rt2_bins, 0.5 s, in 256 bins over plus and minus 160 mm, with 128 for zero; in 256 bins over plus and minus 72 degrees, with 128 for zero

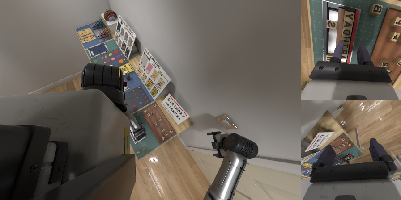R 517 8 1169, 0 0 -100, 0 -100 0, 94. L 64 175 885, -18 38 -91, 90 44 0, 39. Base. Head 85 68. Camera 165 57 1776, 3 37 -93, 100 -9 0

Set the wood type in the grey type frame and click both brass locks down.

0 128 128 128 128 128 128 0 128 216 126 128 128 129 150 128 128 128 128 128
